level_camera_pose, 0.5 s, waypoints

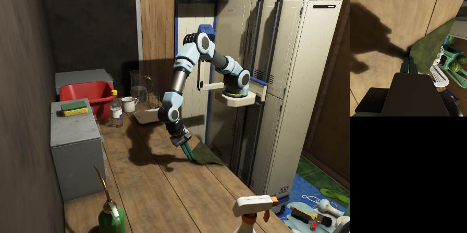R 77 655 951, 41 91 7, 79 -40 46, 3. Camera 676, 0 43 90, 100 -1 0
R519664488541591507579460546003

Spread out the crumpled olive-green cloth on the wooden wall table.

R524663496544590497574466557005
